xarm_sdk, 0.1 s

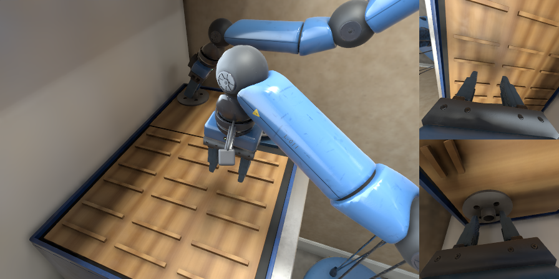R 754 -82 40, 48 12 -87, -25 97 0, 46. L 426 189 82, 14 -1 -99, 96 25 13, 52. Base. Camera 208 501 476, 49 -59 -64, -80 -60 -6
right.set_servo_cartesian([754.0, -82.3, 40.3, -179.7, 29.8, -165.4])
right.set_gripper_position(413)
left.set_servo_cartesian([426.0, 189.5, 81.5, 172.7, 2.7, 104.3])
left.set_gripper_position(466)
base.move(0.0, 0.0, 0.0)

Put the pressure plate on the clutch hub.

right.set_servo_cartesian([754.2, -82.3, 40.9, -179.7, 29.8, -165.4])
right.set_gripper_position(187)
left.set_servo_cartesian([426.1, 189.4, 81.5, 172.7, 2.7, 104.3])
base.move(0.0, 0.1, 0.0)
